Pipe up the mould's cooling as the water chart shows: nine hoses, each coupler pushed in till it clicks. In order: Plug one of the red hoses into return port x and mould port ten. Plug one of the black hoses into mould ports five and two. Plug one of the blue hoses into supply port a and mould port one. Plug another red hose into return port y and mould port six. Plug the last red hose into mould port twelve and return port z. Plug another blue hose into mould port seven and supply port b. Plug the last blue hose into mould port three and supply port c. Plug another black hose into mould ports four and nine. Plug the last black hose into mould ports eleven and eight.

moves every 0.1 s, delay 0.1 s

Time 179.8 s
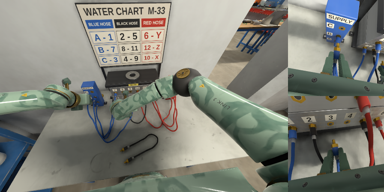C548 R481634343514579559596474513014e534552310 L420607335493582556599500513014e372536261

R500500500501499500500
hold
L501499500
hold
hold
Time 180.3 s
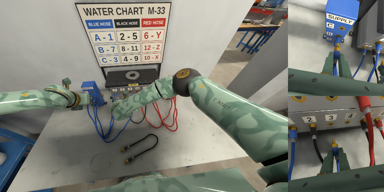C548 R481634343513579560596474513014e534552310 L420607335493582556599500513014e372536261

hold
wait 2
R500498505499500499500 L500498504
R499497510 L500497509499500501500
R498497515499501498500 L499497515498500501500
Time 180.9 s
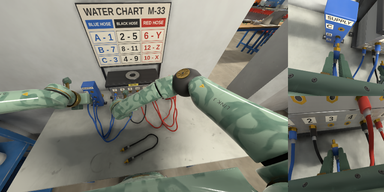C548 R481634344514579559595473513014e534552310 L420607336493582556599500513014e372536262

R498497518499501498500 L499497517498501501500
R498498516 L498498515
R499499512 L498499511499500500500
R499500510 L499500509
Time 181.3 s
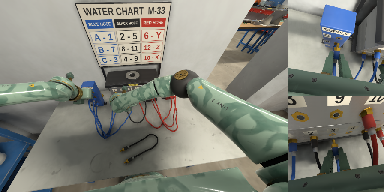C548 R480633351516580558595472512014e533553310 L419606342492584554599501513014e375535266

R500501509 L500501509
R500502508 L499502508
R500502507 L499502507
R500500507 L499500506
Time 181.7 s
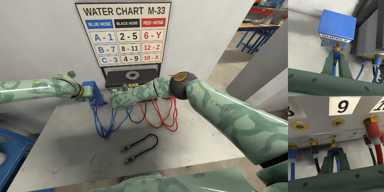C548 R480633355516580558595472513014e532554309 L419607346492584554599501513014e376535268

R500500508 L499500507
R500500508
L500500505
L500500503
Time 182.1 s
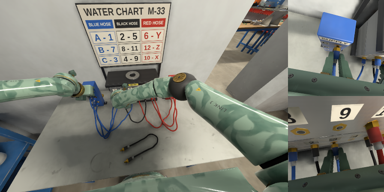C548 R479633356516580558595472513014e532555309 L418607348492584554599501513014e377535270

hold
L500500504
R500501508 L500500507
R500501511 L499500510
R500501514 L499500513
R499501517 L498500516e504498505
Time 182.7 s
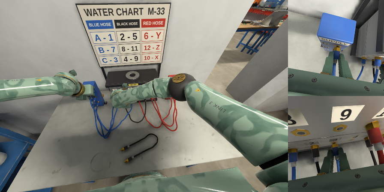C548 R479633358516580557595472512014e531556310 L418607349492584553599501513014e377535271

Le504498505
L499500511
hold
hold
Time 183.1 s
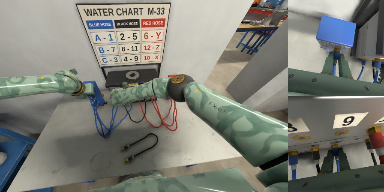C548 R479633359517581557595472513014e530556310 L418607351492585552599501513014e378534273

R501500505501500500500 L500499505502500500500
R501500500500500500512 L500499500501500500512
R501500499 L500499498500500500500
R501500499
hold
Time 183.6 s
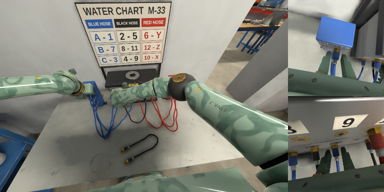C548 R479633357517581556595472513026e531555308 L418606349492585552599501513026e378534270

R499497498 L500497499
R496487497 L501489499
R494474493500498500500e502479504 L502477497500499500503
R494463483500489502503e516467511 L506465489498497500500
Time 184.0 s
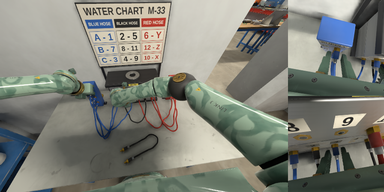C548 R478631357517581557595472513026e531554309 L418605348492585552599501513026e377533269

R496459471500478503500 L512460481495494499500
R501465460500468505500 L521470470489486497500
R506475453499461506500 L528483463484480496500e519470514
R509485448498457507500 L525492467480478494500
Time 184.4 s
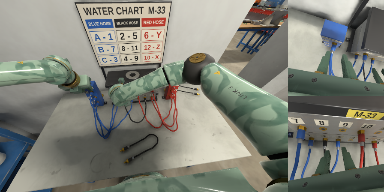C548 R477616346497581559589475539029e543540314 L423591341489589545597500523029e378524269

R510491446497456506500 L517495478479480492503
R507496443495456505503e551499498 L510499487483484492500
R504498442495455505500e541495496 L507503492489489494500
R501501440494455504500 L503503495494494497500
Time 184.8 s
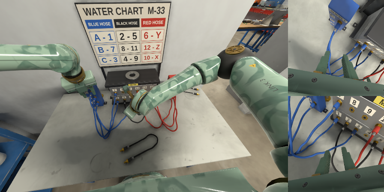C548 R480613323459582540551484584032e566537315 L431589331490598518587500549032e385517274

R498505439493455503500
R494513439493455501500
R492521442493457500500
R494533455495467500500
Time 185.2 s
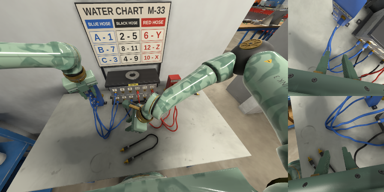C548 R480615299443582499491494599032e570532315 L432590330492599512585500553032e386517275

R497541471497478500500
R500539484498489500500
R500529494499496500500
R500516498
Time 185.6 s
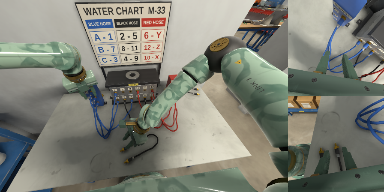C548 R479630286448582476457500590032e554533315 L432590330492599512585500553032e386517275

hold
hold
hold
hold
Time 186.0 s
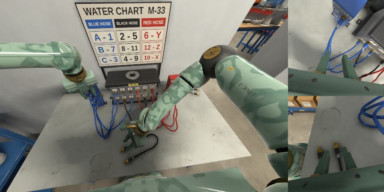C548 R478634285449582475457500590032e553537315 L432590330492599512585500553032e386517275

hold
hold
hold
L500500499
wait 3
R498505499
R496510498500499500500
R495516497500499499500
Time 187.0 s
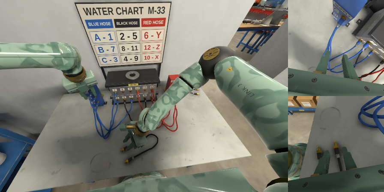C548 R478636285449582475457500590032e553537315 L432590330492599512585500553032e386517275

R496519498
R498518498
R500514500501500500500
R500509500
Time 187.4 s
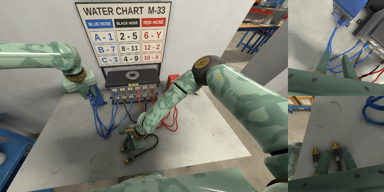C548 R477643284450582474456501590032e549544315 L432590330492599512585500553032e386517275

R500505500
hold
hold
hold
R500502500500500500468
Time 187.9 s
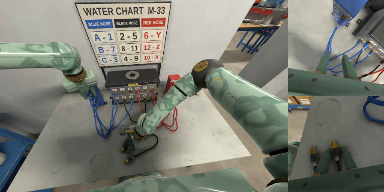C548 R477645285449583475456500590032e550546315 L432590330492599512585500553032e386517275

hold
hold
R500502498
hold
hold
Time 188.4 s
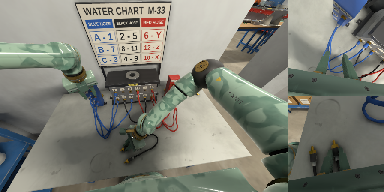C548 R477645285449583475456499590014e550547315 L432590330492599512585500553032e386517275

R503488500500501499500 L502495498499499499500
R508473503500503499500 L504492495497498497500
R520459509501507497500 L510496489495495494500
R532451512502512494500 L515505484492492491500
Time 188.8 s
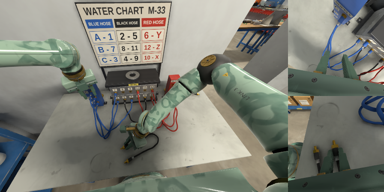C548 R479637286449583477459500591014e554543315 L433588329495599509583499555032e386516275

R542445517502518492500 L518513480490490489500
R545442520502522490500e543439486 L519516480490490488500e497507500
R541440524501527489500e535434479 L520518479490490487500e495514500
R534438527500531489500e530438473 L521518479491491487500
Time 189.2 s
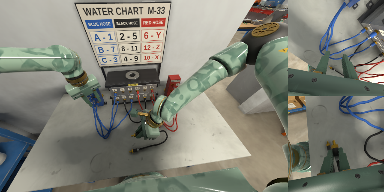C548 R496614294455589494486500599014e573524313 L441594321511599496574495567032e385519275

R527439529498533490500e520441468 L521518479492491487500
R521439531497535490500e509441465 L523516481493491488500
R513445533497538491500e495448468 L523516480494490488500
R504452533496540493500e484457473 L524515479495491488500
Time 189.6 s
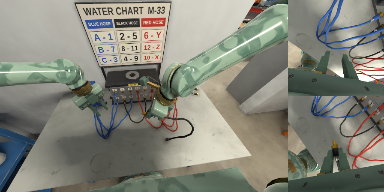C548 R506589306469594511534501594014e583499300 L450601313529595488564490577032e383526275

R496462530496538495500e477468481 L525514480497491489500
R492473523497532496500e479484491 L527514481497491490500
R491485514499521498500e483494498 L528513481498492491500
R490496507500513500500 L528513481499492491500
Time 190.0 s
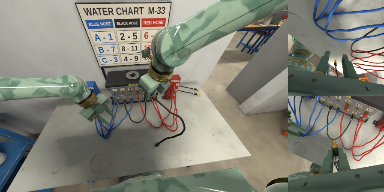C548 R505574318483597519576500565014e576486292 L461608305545589488551486585032e381532274

R485508503500511500500 L528514482499493492500
R480518501500512500500 L527516483499494493500
R480524501500511500500 L526518485500495495500
R484526500500509500500 L525520487500496496500
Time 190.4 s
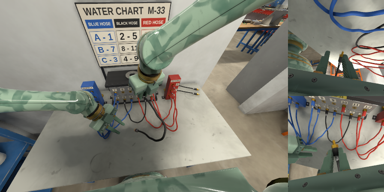C548 R498579319487597522586500552014e565485293 L472614298555583492541482589032e382538276

R492522500 L523520489500498497500
R498519499 L520519492
R500517499 L514514495
R500518499e495510509 L510510496
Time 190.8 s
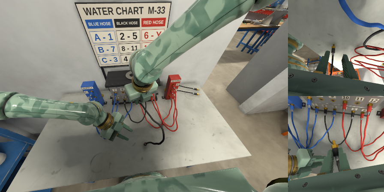C548 R495588320488597523589500546014e555487296 L481623294557582493538481591032e387544281

R500512499 L504505498
L501502499
hold
hold
